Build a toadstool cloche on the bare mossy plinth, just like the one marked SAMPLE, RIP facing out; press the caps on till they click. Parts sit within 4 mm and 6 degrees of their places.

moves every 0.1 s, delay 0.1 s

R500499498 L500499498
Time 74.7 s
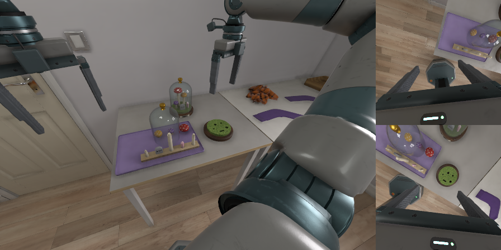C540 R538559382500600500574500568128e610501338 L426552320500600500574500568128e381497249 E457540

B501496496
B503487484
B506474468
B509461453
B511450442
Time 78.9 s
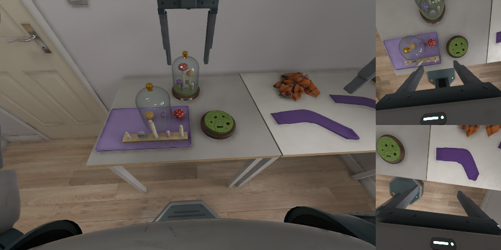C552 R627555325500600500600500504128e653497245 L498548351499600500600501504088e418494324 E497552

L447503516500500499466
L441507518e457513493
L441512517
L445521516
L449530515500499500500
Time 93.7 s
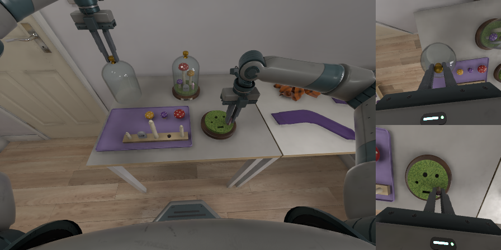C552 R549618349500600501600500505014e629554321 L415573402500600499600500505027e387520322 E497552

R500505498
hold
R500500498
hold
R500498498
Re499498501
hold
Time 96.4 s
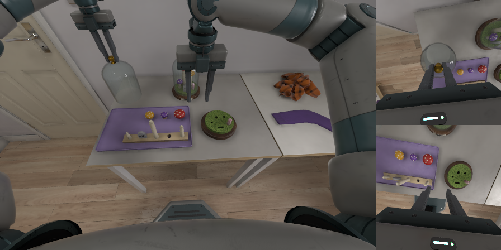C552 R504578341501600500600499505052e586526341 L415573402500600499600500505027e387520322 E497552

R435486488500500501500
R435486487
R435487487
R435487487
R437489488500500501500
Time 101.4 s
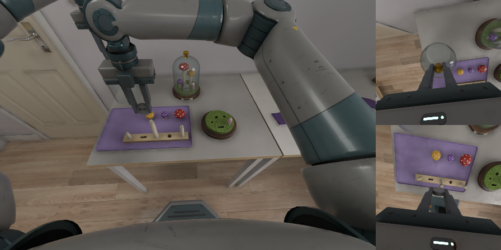C552 R466583334499600500600501505035e553524343 L416573402500600499600500505027e388520322 E497552

R567496507
R568497507
R568497507e566503493
R568498507
R568498507
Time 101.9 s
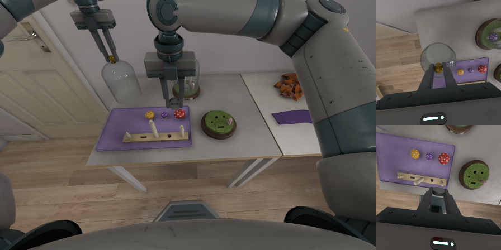C552 R495581338499600500600501505035e582525341 L415573402500600499600500505027e387520322 E497552

R568498507
R568498507
R566500507
R560511506
R552525505
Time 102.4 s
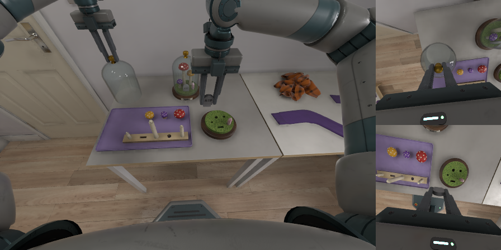C552 R524581342499600500600501505035e610530332 L415573402500600499600500505027e387520322 E497552

R539542503
R528553502
R517560501
R510560500e511535495
R504550500e505527498
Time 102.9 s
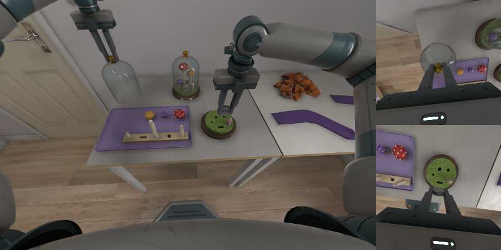C552 R539602343500600499600500505035e622545327 L415573402500600499600500505027e387520322 E497552

R501537499
R500521499
hold
R500501499
hold
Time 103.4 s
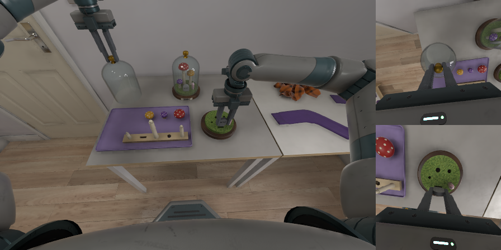C552 R539615343500600500600500505035e623550326 L415573402500600499600500505027e387520322 E497552

hold
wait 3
R499499499
hold
hold
hold
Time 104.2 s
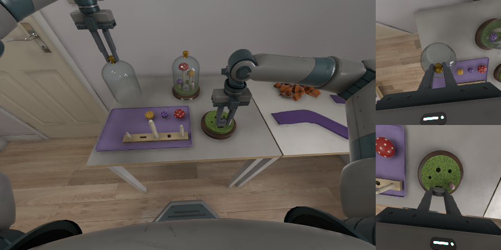C552 R539615343500600500600500505035e622550326 L415573402500600499600500505027e387520322 E497552

hold
R501501499
R501503499
R501505499
R500506499
R500506499
R500505499
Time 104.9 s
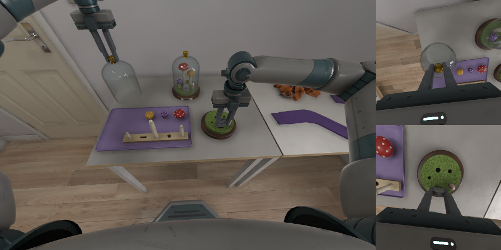C552 R539617343500600500600500505035e622551326 L415573402500600499600500505027e387520322 E497552

R500505499
R500505499
R500506499
R500505499
hold
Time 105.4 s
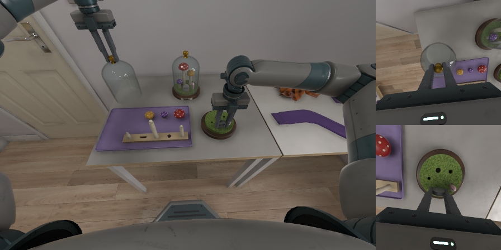C552 R539620343500600500600500505035e622553326 L415573402500600499600500505027e387520322 E497552

R501500499
hold
hold
R500500499500500500510
R500500499500500500509
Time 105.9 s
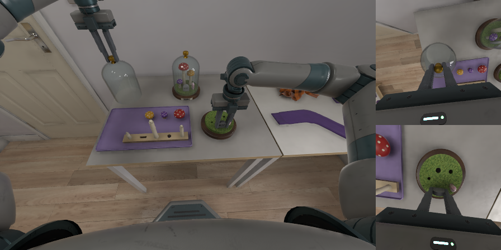C552 R539620343500600500600500505040e623553326 L415573402500600499600500505027e387520322 E497552

hold
hold
R501492499
R501478499
R500461499
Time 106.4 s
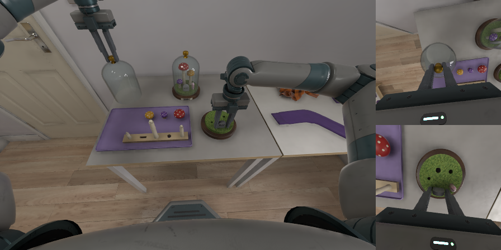C552 R539618343500600500600500505044e623552326 L415573402500600499600500505027e387520322 E497552

R498447498
R494438498
R489434498
R480439497e477461511
R469448495
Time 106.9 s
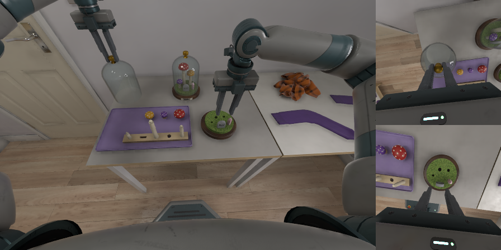C552 R536592343500600500600500505044e618538328 L415573402500600499600500505027e387520322 E497552

R456463494500499500486
R446481493
R438495492500500500500
R435502492
R433503492
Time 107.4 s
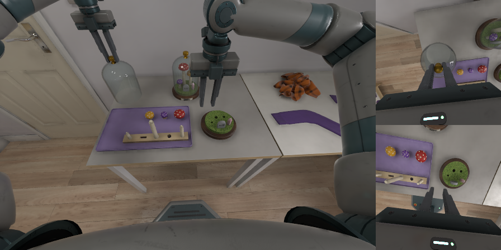C552 R512584341500600500600500505030e596529338 L415573402500600499600500505027e387521322 E497552

R434504491
R434504491
R434504491
R434504492
R434504492e436499502
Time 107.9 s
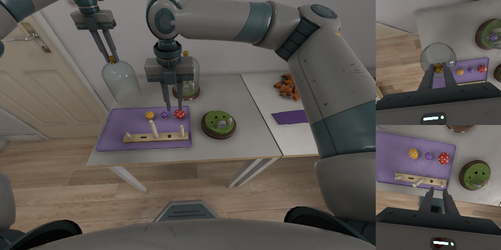C552 R482586337501600500600499505030e566528344 L415573402500600499600500505027e387520322 E497552

R434504492e436499498
R434504492
R435505492
R435505492
R439514493
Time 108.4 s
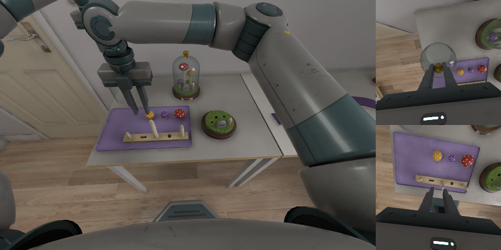C552 R453588334501600499600499505030e537528342 L416573402500600499600500505027e388520322 E497552

R446527493
R459542495
R473552497e474531495
R486552498e488532499
R494544499e494526500
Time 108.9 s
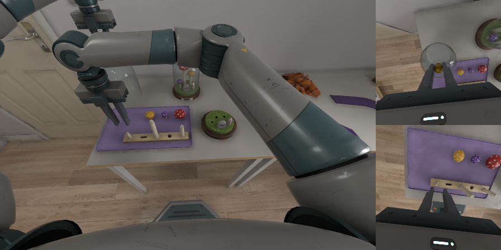C552 R435606332501600500600499505030e520538338 L416573402500600499600500505027e388520322 E497552

R499529500
R501515500
hold
hold
hold
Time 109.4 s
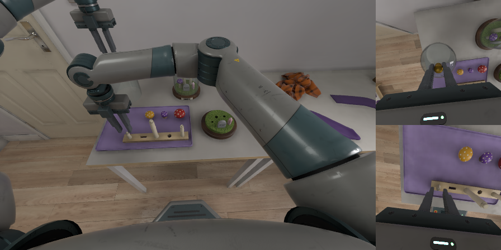C552 R435613333500600500600500505030e520542338 L416572402500600499600500505027e388520322 E497552

hold
hold
hold
R502498499
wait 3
R501510499
R500521499
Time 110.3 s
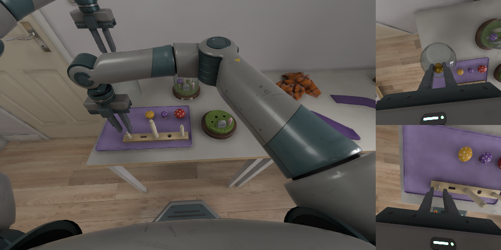C552 R435613333500600500600500505030e520542338 L416572402500600499600500505027e388520322 E497552

R500528499
R500525499
R501515499
hold
R501500499
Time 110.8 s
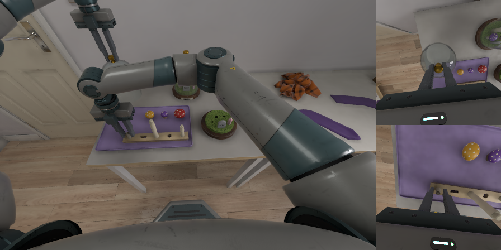C552 R435623332500600500600500505030e519548338 L416572402500600499600500505027e388520322 E497552

R501499499500500500470
hold
R501499499
hold
R501497499
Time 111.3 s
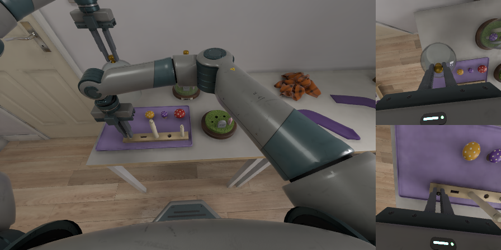C552 R435623333500600500600500505012e519548338 L416572402500600499600500505027e388520322 E497552

R501488499
R502475499
R504458500
R509446500e507467501
R517440502
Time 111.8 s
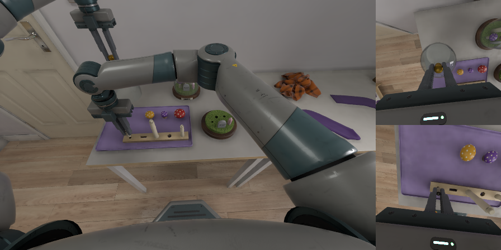C552 R435614333500600500600500505012e521541338 L416572402500600499600500505027e388520322 E497552

R526440503
R537447506
R547455508
R556466510
R561475511
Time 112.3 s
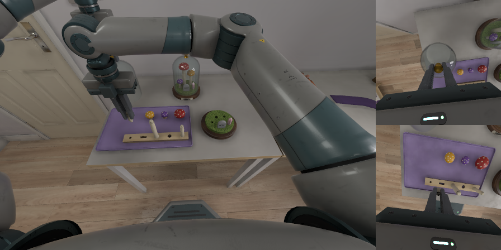C552 R449591335499600500600501505012e537529342 L416573402500600499600500505027e388520322 E497552

R564485512e559493508
R565491512
R567496512
R567497512
R567498512
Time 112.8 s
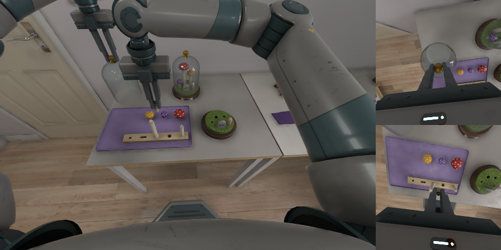C552 R477585341499600500600501505012e565527344 L415573402500600499600500505027e388520322 E497552

R567498512
R566500512
R566503511
R565509511
R563516511e558515483
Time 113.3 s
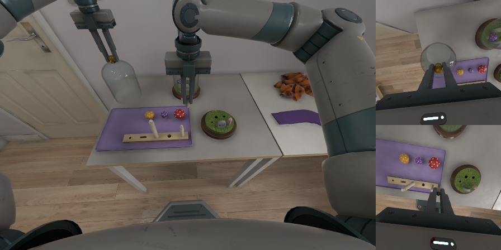C552 R506585347499600500600501505012e593531340 L415573402500600499600500505027e387520322 E497552

R557528510
R549539509
R536549506
R524553504
R512547501
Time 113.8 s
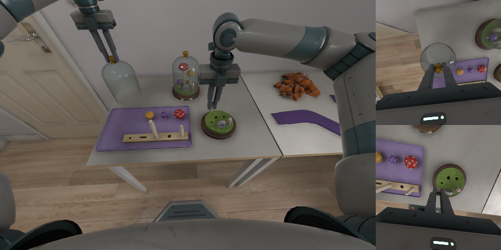C552 R528601351500600499600500505012e611543333 L415573402500600499600500505027e387520322 E497552

R506537500
R501520499
hold
R500501499
hold
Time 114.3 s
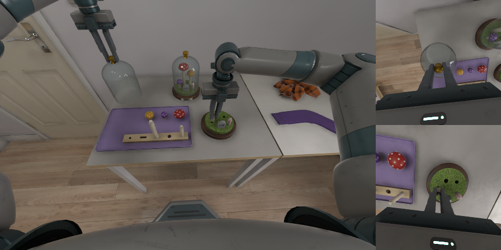C552 R530614352500600500600500505012e613549333 L415573402500600499600500505027e387520322 E497552

hold
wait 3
R499499499
hold
hold
hold
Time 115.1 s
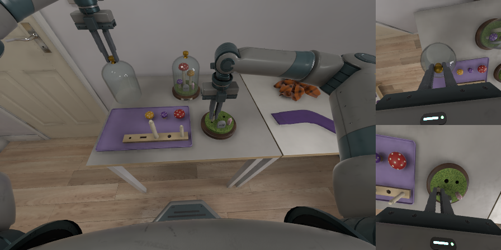C552 R530614352500600500600500505012e612549333 L415573402500600499600500505027e387520322 E497552

hold
R501501499
R501503499
R501505499
R500505499
R500505499
R500505499
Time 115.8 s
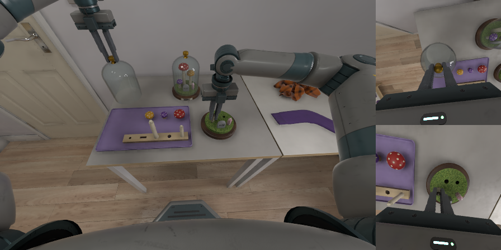C552 R530616352500600500600500505012e613551333 L415573402500600499600500505027e387520322 E497552

R500505499
R500506499
R500506499
R501505499
hold
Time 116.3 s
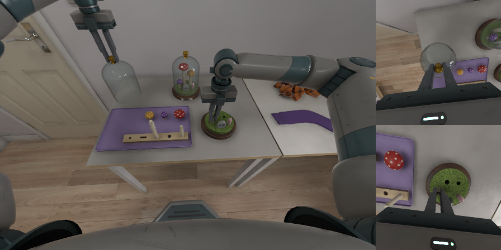C552 R530618352500600500600500505012e612552333 L415573402500600499600500505027e387520322 E497552

R501499499
hold
hold
R500499499500500500510
hold
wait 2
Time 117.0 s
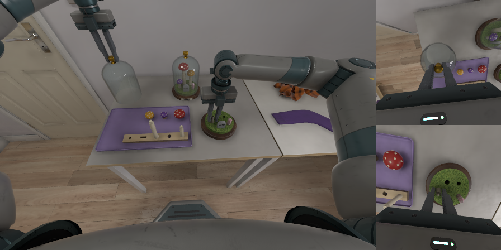C552 R530619352500600500600500505022e612552333 L415573402500600499600500505027e387520322 E497552

R501492499e501493500
R501479499
R499463499
R497449499
R491442501
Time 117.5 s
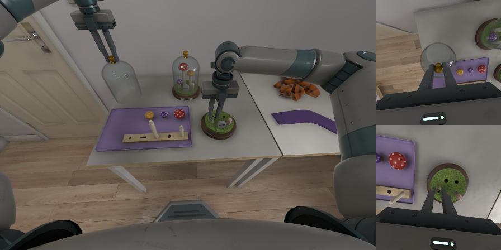C552 R529608352500600500600500505022e612546333 L415573402500600499600500505027e387520322 E497552

R484441503
R472451506500500500530
R461468509
R451487511
R444502513e446496519
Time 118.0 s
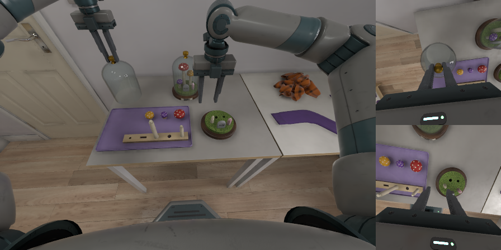C552 R516590355500600500600500505052e599535338 L415573402500600499600500505027e387520322 E497552

R441510514
R440513514
R439513514
R439514514
R441519514
